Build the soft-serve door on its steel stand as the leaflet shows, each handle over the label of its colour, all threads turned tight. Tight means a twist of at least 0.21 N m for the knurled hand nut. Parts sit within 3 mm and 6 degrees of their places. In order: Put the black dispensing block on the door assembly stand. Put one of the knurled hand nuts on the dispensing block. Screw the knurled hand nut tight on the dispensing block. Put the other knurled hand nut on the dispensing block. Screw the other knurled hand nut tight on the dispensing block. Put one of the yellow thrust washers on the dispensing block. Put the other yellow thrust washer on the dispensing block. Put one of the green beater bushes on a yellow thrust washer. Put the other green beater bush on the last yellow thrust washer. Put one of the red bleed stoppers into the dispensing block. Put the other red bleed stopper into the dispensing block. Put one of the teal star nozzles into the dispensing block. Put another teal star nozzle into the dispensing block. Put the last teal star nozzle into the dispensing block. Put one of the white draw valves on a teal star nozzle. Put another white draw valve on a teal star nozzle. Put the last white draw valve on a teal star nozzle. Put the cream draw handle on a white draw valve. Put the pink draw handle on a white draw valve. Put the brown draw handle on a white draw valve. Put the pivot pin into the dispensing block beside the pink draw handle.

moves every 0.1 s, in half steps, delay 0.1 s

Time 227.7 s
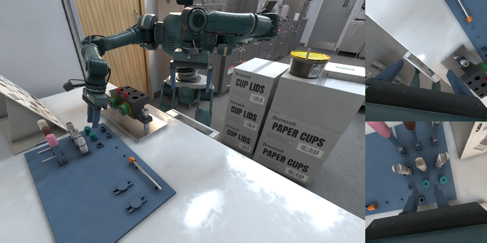C535 R415605394477595478431500572036e397553475 L509569400501600500402501522110e575523433

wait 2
R496516497500500498500
R493534493
R491542491
R491540491
R493530495
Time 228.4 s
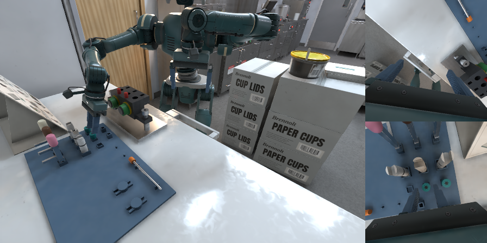C535 R413612393478595479431500572036e398555475 L509569400501600500402501522110e575523433

R496520497
R498510498
hold
hold
R500500500500500500464
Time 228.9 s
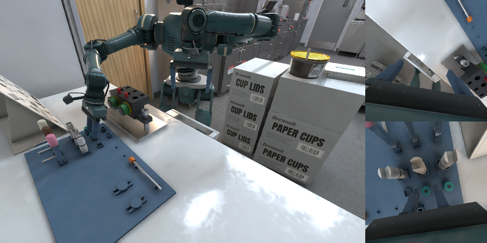C535 R413616392478595478431500572036e399558475 L509569400501600500402501522110e575523433

hold
hold
hold
hold
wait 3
R500476500
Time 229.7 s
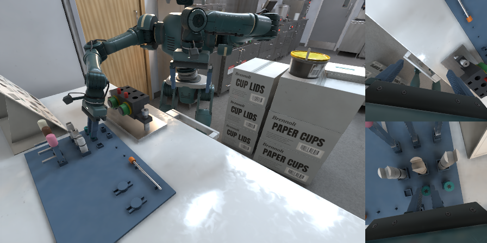C535 R413616392478595479431500572022e399558474 L509569400501600500402501522110e575523433

R502450500
R504426503
R506414511500498500500
R518412527
R534424544502498498500
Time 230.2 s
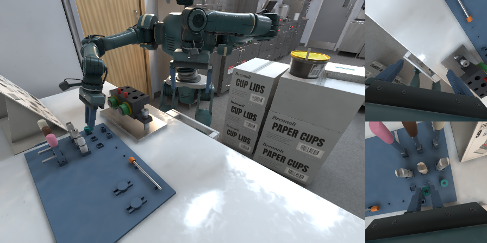C535 R413600393478595478431501572022e397551475 L509569400501600500402501522110e575523433

R544438557502496500500
R552456569
R555466575
R555468577502498498500
R557470578e488486512
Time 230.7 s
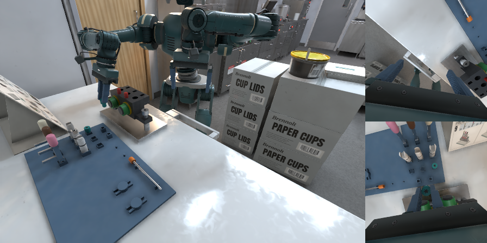C535 R426585410478595477429500570022e392545481 L509569400501600500402501522110e575523433

R557472578500498498500e494478509
R556480571500498500500e495468507
R547490562502498500500e500474502
R528508539
R510524514
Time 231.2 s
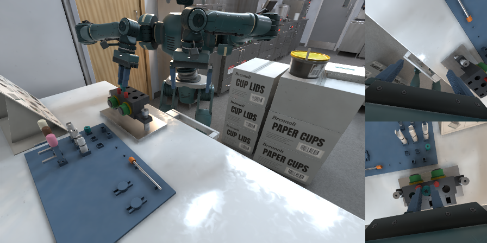C535 R440578429479595476427501568022e390539483 L509569400501600500402501522110e575523433

R502520502
hold
hold
hold
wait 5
R500508500502500500500
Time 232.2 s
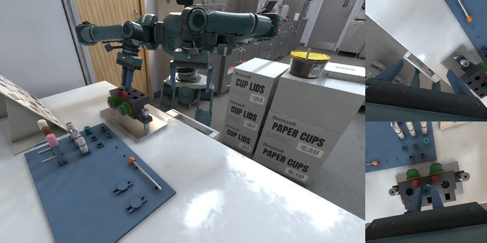C535 R441581431479595477427500568022e390541483 L509569400501600500402501522110e575523433

R500516498504500501500
R500518498
R500516500
R500516502
R500516502
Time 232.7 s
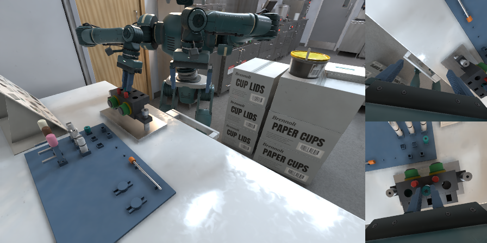C535 R441585431479595479427499568022e390542483 L509569400501600500402501522110e575523433

R500514500
R500512500
hold
hold
hold
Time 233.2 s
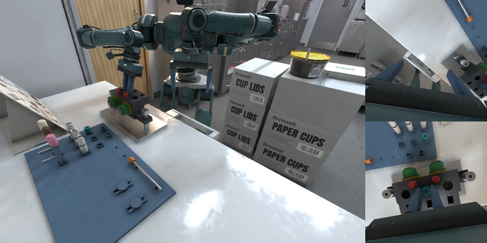C535 R441588431479595479427499568022e390544483 L509569400501600500402501522110e575523433

R500500500500500500510
R500500500500500500506
hold
hold
hold
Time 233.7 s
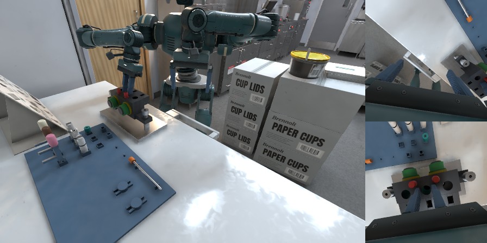C535 R441588431479595479427499568028e390544483 L509569400501600500402501522110e575523433

hold
R506476503
R503454505
R476466484
R442488456500502500500
R424506443500504500500
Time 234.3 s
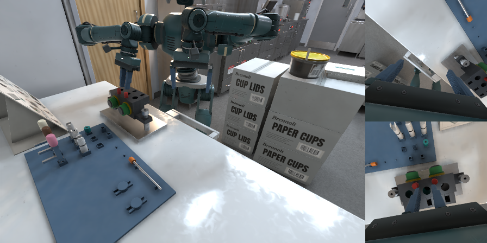C535 R438582429479595479427499569028e390541483 L509569400501600500402501522110e575523433

R421514439
R419518439498502500500
R419520439498504500505
R422532441498504502500
R431548447498502502503e503512496
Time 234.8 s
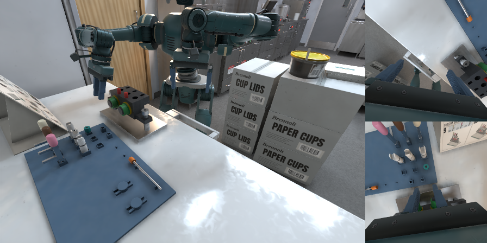C535 R416586412479595479430500571033e387543486 L509569400501600500402501522110e575523433

R449568462498502502500
R468578475
R486566488
R497544495498500500500
R500522500
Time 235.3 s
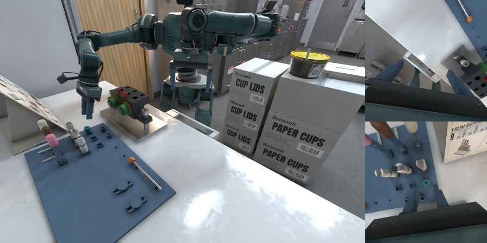C535 R406603404478595479431500572036e388549485 L509569400501600500402501522110e575523433

hold
hold
hold
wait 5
R497516495500502500500
R491532491
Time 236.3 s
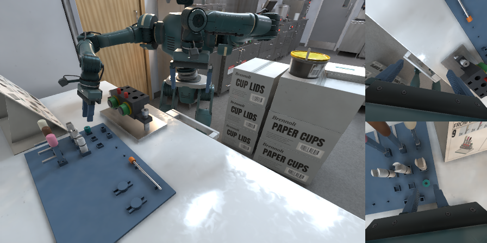C535 R406605404478595478431500572036e388551485 L509569400501600500402501522110e575523433

R489540490
R489538490
R493532495
R497520495
R498508498
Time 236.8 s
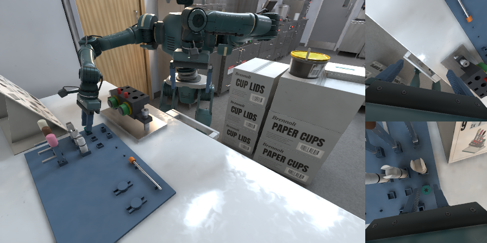C535 R403615402478595479431500573036e390555484 L509569400501600500402501522110e575523433

hold
R500500500500500500464
R500500500
hold
hold
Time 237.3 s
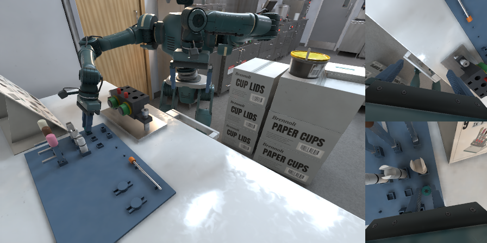C535 R403615402478595479431500573023e390555484 L509569400501600500402501522110e575523433

hold
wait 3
R500478500
R500452500
R504428503500498500500
R509414509
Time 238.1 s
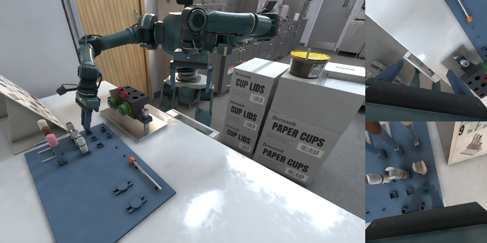C535 R403610402478595479431500573022e390553484 L509569400501600500402501522110e575523433

R518412525500498500500
R532420543502498500500
R544440557502496500500e482470524
R550454569
R553464575
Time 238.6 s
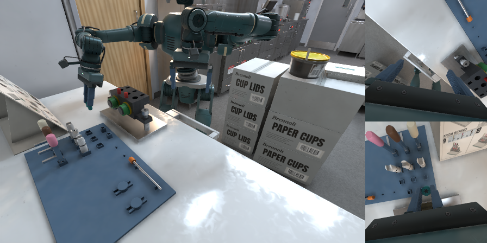C535 R410589411478595478429500571022e386544489 L509569400501600500402501522110e575523433

R557470576502498498500
R557472576
R557472576500498500500
R552480571500498500500
R545490562502498498500
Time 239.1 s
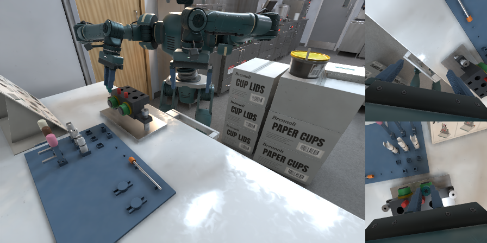C535 R425579432478595477428500569022e382541494 L509569400501600500402501522110e575523433

R529508537
R510522514
R502518502
hold
hold
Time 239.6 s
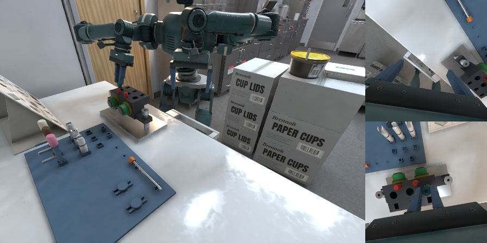C535 R431581440479595478427500569022e382542495 L509569400501600500402501522110e575523433

hold
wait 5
R500510500
R500518500e500500502
R500518500
R500514500
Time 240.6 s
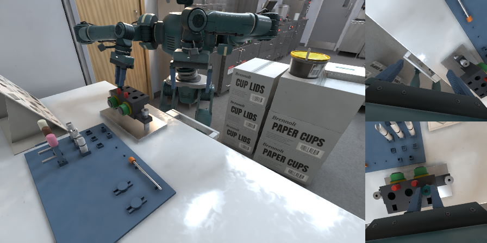C535 R431584440479595478427500569022e382542495 L509569400501600500402501522110e575523433

R500516500
R500516500
R500514500
R500512500
hold
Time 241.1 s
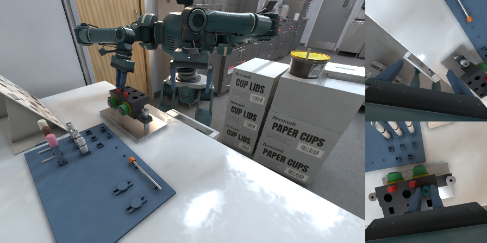C535 R431588440479595478427500569022e382544496 L509569400501600500402501522110e575523433

hold
hold
R500500500500500500510
R500500500500500500506
hold
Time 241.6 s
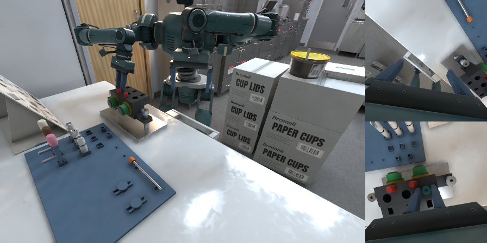C535 R431588440479595477427500569028e382544496 L509569400501600500402501522110e575523433

hold
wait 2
R505474505
R508452501500498500500
R496464463500488502500
R480488422500478502500
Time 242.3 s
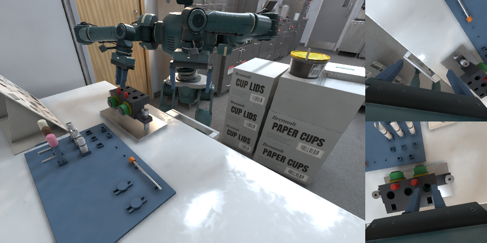C535 R432583441479595477427500568028e382542495 L509569400501600500402501522110e575523433

R471504402498472500500
R468512396498472500500
R468514396498472502500e519502471
R468514396496472501500
R466512395496472501500
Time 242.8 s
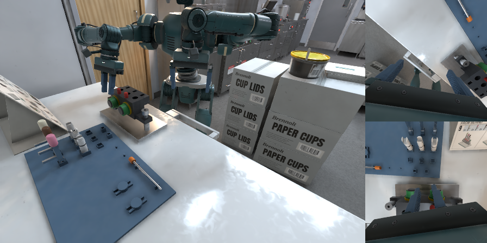C535 R425583416485595473413500549028e386542488 L509569400501600500402501522110e575523433

R468512396496472501500
R468512396496472501500
R467516398498472502507
R470530406498472502500
R476542421496476501507
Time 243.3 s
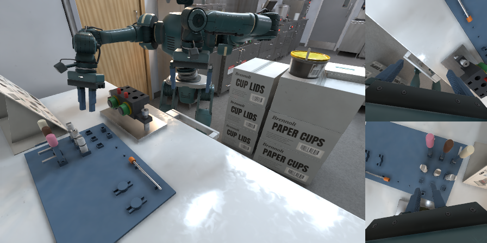C535 R416586387492594468403500524030e397544475 L509569400501600500402501522110e575523433

R485544451496484501500
R495538481
R499524496498498500500
hold
hold
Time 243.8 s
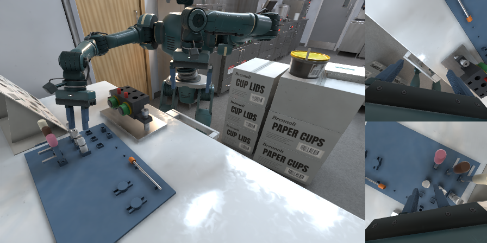C535 R413596376496594466401500511037e405548469 L509569400501600500402501522110e575523433

hold
hold
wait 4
R499516494
R500532490
R500540488
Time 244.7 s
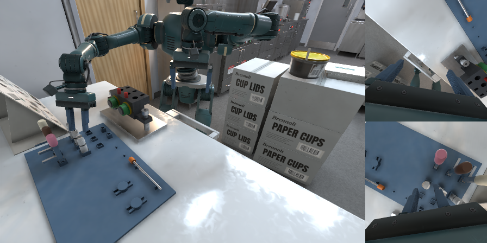C535 R413599375496594466401500511037e405549469 L509569400501600500402501522110e575523433

R498538486
R498528490
R501518494
R500510498
hold
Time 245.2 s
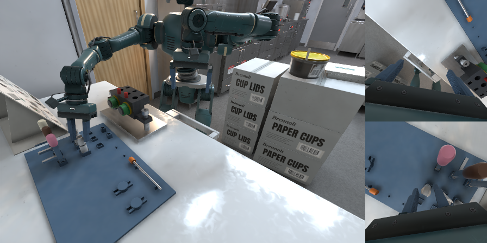C535 R413606372496594466401500511037e409553466 L509569400501600500402501522110e575523433

hold
R500498498500500500463
hold
R500500500
hold
hold
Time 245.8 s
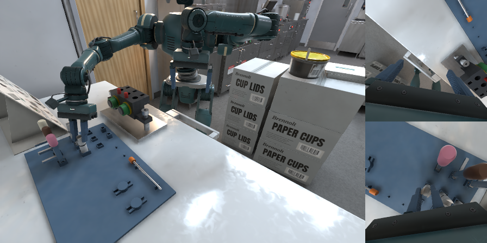C535 R413606372496594466401500511022e410553466 L509569400501600500402501522110e575523433

hold
R500478500
R500454500
R505430505
R514420514500498500500
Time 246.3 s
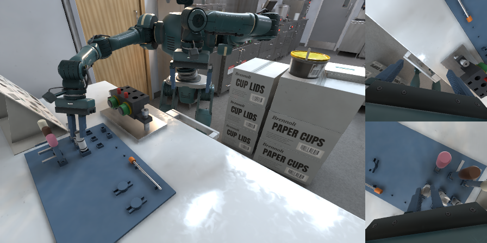C535 R413600372496594466401500511022e409551466 L509569400501600500402501522110e575523433

R531428537
R547446560500498498500
R556458571
R559464574502496500500
R561466574
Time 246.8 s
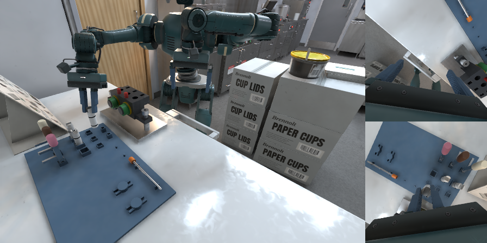C535 R424583386497594465400500509022e399544474 L509569400501600500402501522110e575523433

R561464574
R560464572502498498500e483480520
R559464574e487476516
R559466574502498500500
R560466572502496500500
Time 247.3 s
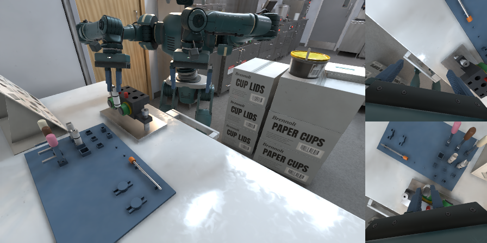C535 R440573407497594465400500507022e393539480 L509569400501600500402501522110e575523433

R556472568
R549484560
R531504537500498498500
R512520512
R502518500
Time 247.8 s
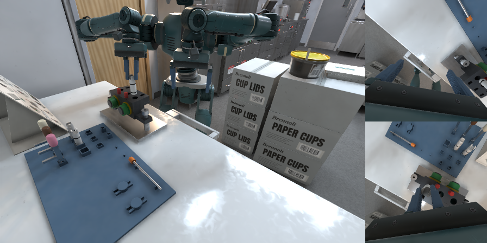C535 R452570421498594465400500505022e392536481 L509569400501600500402501522110e575523433

hold
hold
hold
R500500500
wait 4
R500508500502500500500
R500516502502502500500
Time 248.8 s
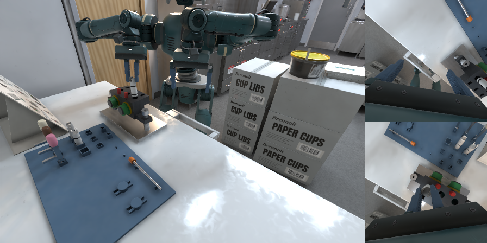C535 R452571421498594466400500505022e392537481 L509569400501600500402501522110e575523433

R500516502
R500512500
R500510500
R500508500
hold
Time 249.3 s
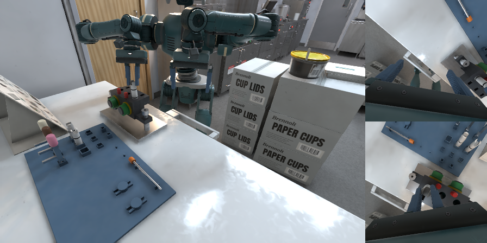C535 R452575421498594466400500506022e392539481 L509569400501600500402501522110e575523433

hold
hold
R502514500
R502530500
R500536500
R500536502
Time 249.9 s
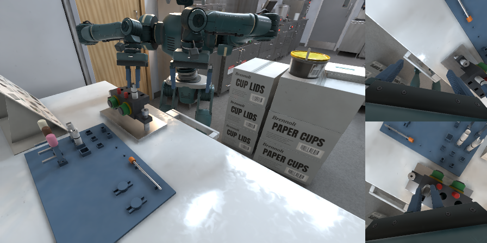C535 R452579421498594466400500506022e392540481 L509569400501600500402501522110e575523433

R500534502
R500530500
R500522500
R500514502
R500506500
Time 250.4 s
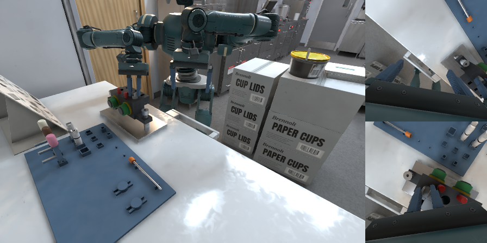C535 R452587421498594466400500506022e391545482 L509569400501600500402501522110e575523433

hold
hold
R500504500502500500510
R500504500500500500506
hold
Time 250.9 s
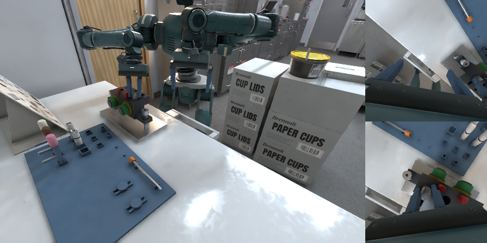C535 R452588422498594467400500506031e391545482 L509569400501600500402501522110e575523433

hold
hold
hold
R501476508
R496454512500498500500
R471460491500492500500
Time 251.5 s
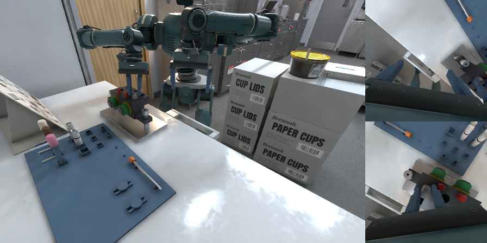C535 R452585423498594466400500505028e391544482 L509569400501600500402501522110e575523433

R444482467500486500500
R427500448500482500500e484498522
R421508439500480500500
R421512439500480500500
R419516439500480500500
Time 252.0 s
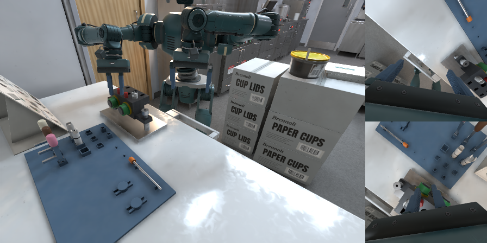C535 R435582411503594467400500490028e387543487 L509569400501600500402501522110e575522433

R421514437498480500500
R421512437498480502500
R421512439500480502500
R422516439500480500507
R430532444498482500500
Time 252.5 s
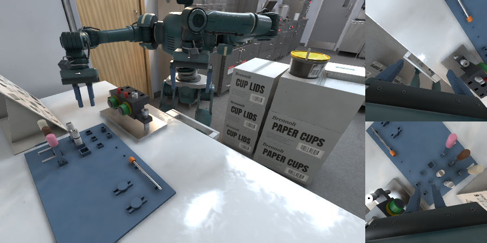C535 R413585394510594468404500471029e389545485 L509569400501600500402501522110e575523433

R442544455498484502504
R468544473498490502500
R489536490
R500520498500498502500
hold
